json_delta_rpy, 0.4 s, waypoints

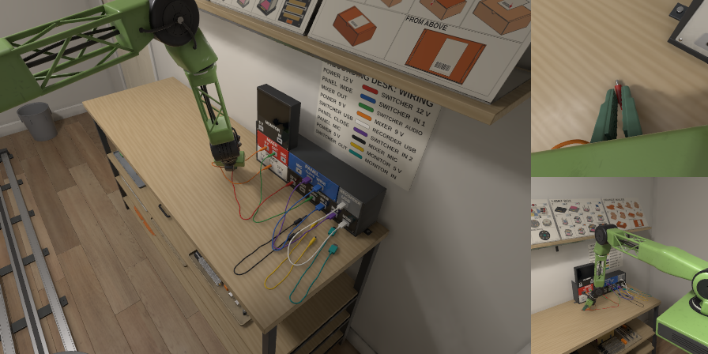R 984 40 825, 44 37 -82, 65 -76 0, 9. Base. Camera 297 -789 1676, 56 52 -65, 69 -72 1

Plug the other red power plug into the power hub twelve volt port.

{"arm": {"position": {"x": -16.0, "y": 14.8, "z": 42.6}, "rotation": {"roll": 0.1, "pitch": -0.1, "yaw": -1.0}, "grip": 0.00}}
